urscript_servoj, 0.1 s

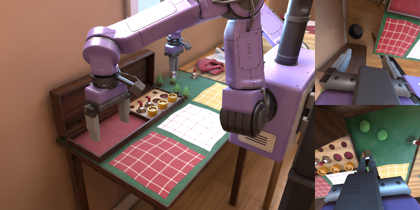R joints 129 20 33 75 -18 -81 49, 597 -206 128, 0 0 -100, 0 -100 0, 12. L joints 170 -11 -51 113 40 -82 -32, 329 475 268, 0 0 -100, 0 -100 0, 94. Torso joints 650. Base. Camera -137 888 692, 52 -69 -51, -79 -61 0
servoj([2.2491, 0.3433, 0.5740, 1.3154, -0.3062, -1.4078, 0.8594]) # right
rq_move(223) # right
servoj([2.9628, -0.1949, -0.8859, 1.9747, 0.6921, -1.4389, -0.5604]) # left
rq_move(0) # left
set_torso([0.650])
set_base([0.000, 0.000, 0.0000])

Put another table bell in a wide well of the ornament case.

servoj([2.2395, 0.2303, 0.6047, 1.3015, -0.2609, -1.3901, 0.9311]) # right
rq_move(230) # right
set_base([0.000, 0.000, -0.0003])
